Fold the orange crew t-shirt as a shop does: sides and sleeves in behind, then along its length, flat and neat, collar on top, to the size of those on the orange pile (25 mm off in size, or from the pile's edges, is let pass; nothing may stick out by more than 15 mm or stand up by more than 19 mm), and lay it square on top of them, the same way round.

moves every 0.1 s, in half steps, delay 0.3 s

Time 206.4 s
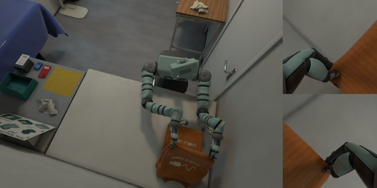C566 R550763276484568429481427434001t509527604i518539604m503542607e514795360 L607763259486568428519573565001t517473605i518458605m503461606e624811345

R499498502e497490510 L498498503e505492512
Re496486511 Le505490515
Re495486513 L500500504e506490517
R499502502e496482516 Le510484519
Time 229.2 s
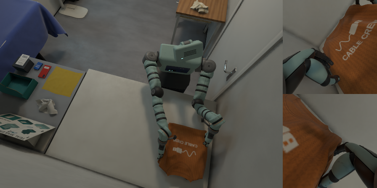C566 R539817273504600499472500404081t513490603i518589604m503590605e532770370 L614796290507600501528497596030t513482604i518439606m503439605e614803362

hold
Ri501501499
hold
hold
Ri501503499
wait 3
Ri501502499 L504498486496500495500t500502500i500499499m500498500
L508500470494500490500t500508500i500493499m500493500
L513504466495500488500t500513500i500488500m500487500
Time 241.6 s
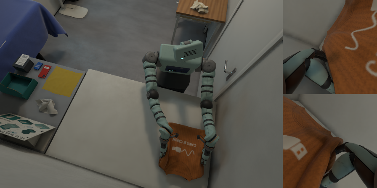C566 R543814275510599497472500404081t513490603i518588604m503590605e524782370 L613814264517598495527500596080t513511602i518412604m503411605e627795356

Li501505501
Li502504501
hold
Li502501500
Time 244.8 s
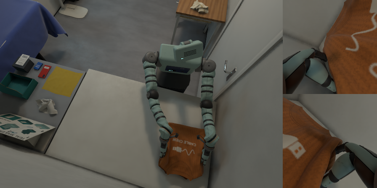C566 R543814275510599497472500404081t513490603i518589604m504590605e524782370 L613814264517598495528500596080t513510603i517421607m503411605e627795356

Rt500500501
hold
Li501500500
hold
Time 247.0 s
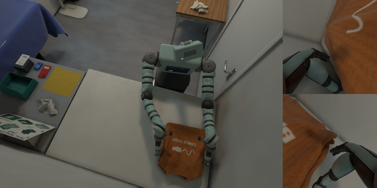C566 R534816279511599496472500404081t513489603i518589604m504590606e513792372 L621816262533594490528500596080t513510603i517412604m503411605e630797356

hold
hold
hold
R501496503
R502496501
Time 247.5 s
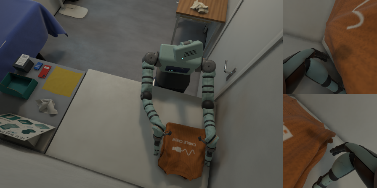C566 R533816279511599497472500404081t513489603i518589604m504590606e512792372 L622816262534593490528500596080t513510603i517412605m503411605e630797356

hold
hold
hold
R496476514 L501474505
R493456521 L504452509499500497500
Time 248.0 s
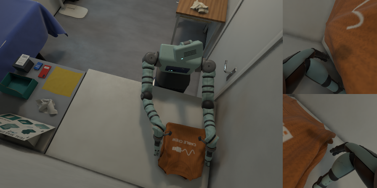C566 R533816279511599497472500404081t513489603i518589604m504590606e513791372 L622816262534593490528500596080t513510603i517412605m503411605e630797356

R492448523 L505444512
R495446525 L503444511
R510446527499500502500 L495446520501500505500
R527448529500500504500 L488448530502500513500
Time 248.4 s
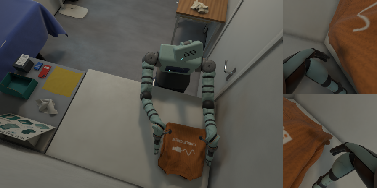C566 R532810281512599497472500404081t512489603i518589604m504590606e511791372 L623810262535593490528500596080t513510603i517412605m503411605e630795356

R537450533499500506500 L485448535501500514500
R538450534499500506500 L484448537501500514500
R537448533499500506500 L484448537503500515500
R535448532499500506500 L482448536503500515500
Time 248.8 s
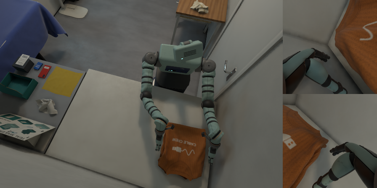C566 R535800286510599496472499404081t512489603i518589604m504590606e512790372 L622800266531595490528501596080t513510603i517412605m503411605e629793355

R535454532501500505500e521476496 L484452537503500515500
R537458533501500505500e512470495 L483456538502500513500
R537460533501500505500e510470494 L484458539503500511500
R537458533500500504500e510468494 L485460538503500511500
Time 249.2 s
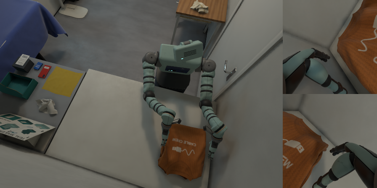C566 R544788293505600495472496404081t512489603i518589604m504590606e517789371 L617788274518598491529504596080t513510603i517412605m503411605e624792355

R537460533500500504500e512468495 L485460538503500511500
R533462531501500505500e511466497 L486460536502500508500
R520476521e506476497 L491474525501500505500
hold
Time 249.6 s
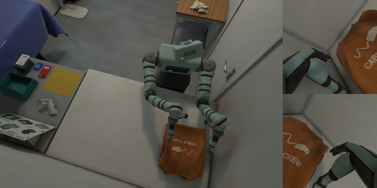C566 R552780299501600494472495404081t512489603i518589604m504590606e520783370 L614780282509599492528505596080t513510603i517412605m503411605e618790356

R499496502500500500500
hold
hold
hold
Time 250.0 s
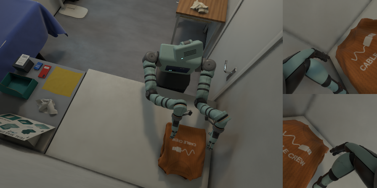C566 R556776302499600495472495404081t512489603i518589604m504590606e522778370 L613776286505600493528505596080t513510603i517412605m503411605e614788357

Lt500501500i500497499
Lt500506497i500492496m500496498
R500498504 Lt500513493i500485491m500489494
Lt498516489i500482487m500483489
Lt499515488i500484488m500483488
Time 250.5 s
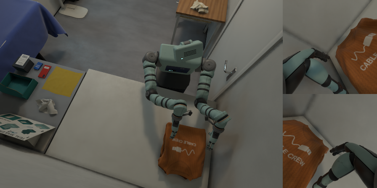C566 R556776302499600495472495404081t512489603i518589604m504590606e522778370 L613776286506600493528505596080t513511603i517412604m503411605e614788357

Li501488490
Li500495495
Lt501502498
hold
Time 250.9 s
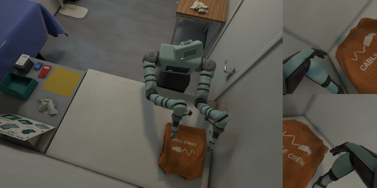C566 R556776302499600495472495404081t512489603i518589604m504590606e522778370 L613776285506600493528505596080t512526594i517395595m503395596e614788357

Ri500501500
Rt500495498i500507497m500504498
Rt498487493i500514491m500511493
Rt500483489i500516489m500513491
Rt501485489i500515488m500514490
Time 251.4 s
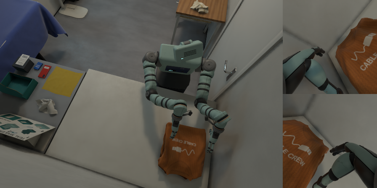C566 R556776302499600495472495404081t512489603i518589604m504590605e522778370 L613776285506600493528505596080t513531589i517390590m503390591e614788357

Rt501491491m500512491
hold
hold
Rt500499499
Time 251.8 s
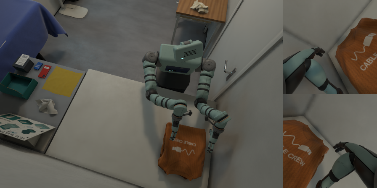C566 R556776302499600495472495404081t513472592i518607592m504605596e522778370 L613776285506600493528505596080t513531589i517390590m503390591e614788357

R491504499499500497500 L503504495499500497500
R477518487499500495500 L508520482500500493500
R468530479499500495500 L509530473498500492500
R466532476499500495500 L511532469498500492500
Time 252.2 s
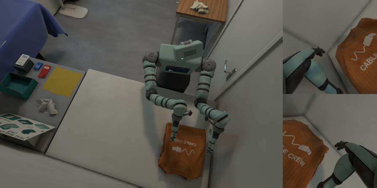C566 R556776302499600495472495404081t513469589i518610590m503611591e522778370 L613776285506600493528505596080t513531589i517390590m503390591e614788357

R467530477500498493500 L512530470498500492500
R466530478500500493500 L511530472498500492500
R468532479500500493500 L511530472496500491500
R466530478500500493500 L512530470497500489500
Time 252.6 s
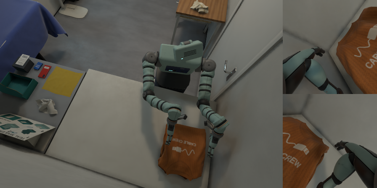C566 R549783296503600494472495404081t513469589i518610590m503611591e516781370 L615783278512599493528503596080t513531589i517390590m503390591e619790356

R467534477500500493500 L511534469499500490500
R472538477498500492500 L507538472498500492500
R473540475499500490500 L506540473498500492500
R473540475501500491500 L506540473499500490500
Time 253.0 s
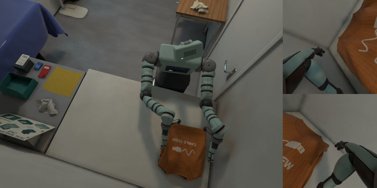C566 R543790292508600495472497404081t513469589i518610590m503611591e511785371 L618790272519598492528503596080t513531589i517390590m503390591e625791355

R473542475501500491500 L508540474499500490500
R474542476499500490500 L506542473498500492500
R479540481 L505540480497500494500
R487536490499500497500 L503536490498500496500
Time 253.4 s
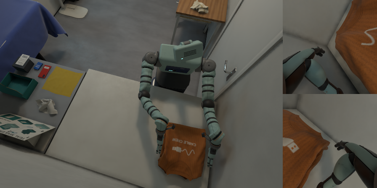C566 R537801284515599495472499404081t513469589i518610590m504611591e508787372 L620801264527596492528500596080t513531589i517390590m503390591e628790355

R493536496 L502534497
R495536497498500499500 L500534500
R499540497 L499542502
R508548498 L498550503501500503500
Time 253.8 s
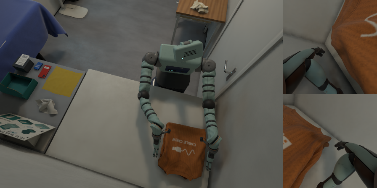C566 R533810280519598495472501404081t513469589i518610590m503611591e507789372 L621810259531595491528500596080t513531589i517390590m503390591e629789354

R509542501 L498542503501500505500
R505518503 L500518504
L500500507
hold
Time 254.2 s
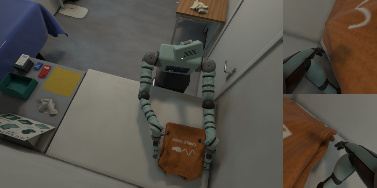C566 R533821279519598495472500404081t513469589i518610590m503611591e508793373 L621821259530595492528500596080t513531589i517390590m503390591e629792355

hold
hold
hold
R505496503 L497494505
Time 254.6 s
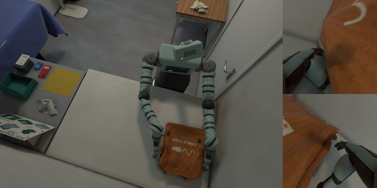C566 R534822279519598494472500404081t513469589i518610590m503611591e508794373 L621822259529595492528500596080t513531589i517390590m503390591e630793355

R510494503 L494494506499502502500
R511494502 L495494509501502503500
R511494502 L495494509501500503500
R511494502 L493494508501500503500
R509494501 L493494508501500503500
